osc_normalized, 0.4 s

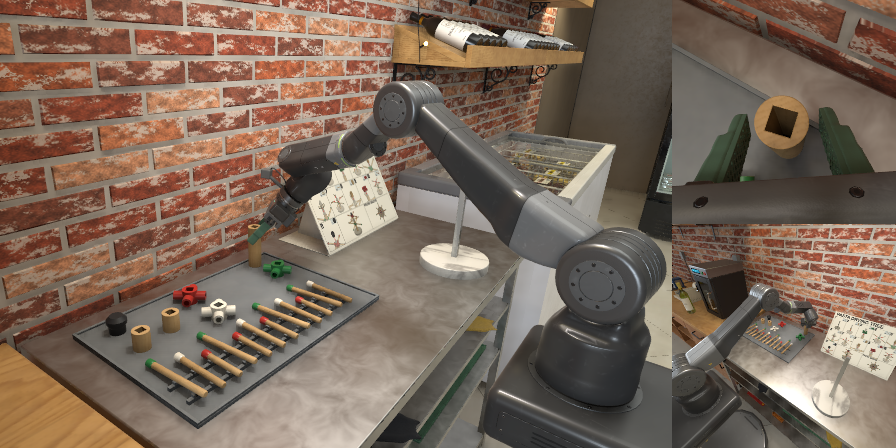R 868 -81 95, 54 37 -76, 57 -82 0, 52. Base. Camera 18 759 577, 54 -76 -35, -81 -59 5

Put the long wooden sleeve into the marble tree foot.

[0.002, 0.001, -0.294, 0.000, 0.000, 0.000, 0.05, 0.000, 0.000, 0.000]
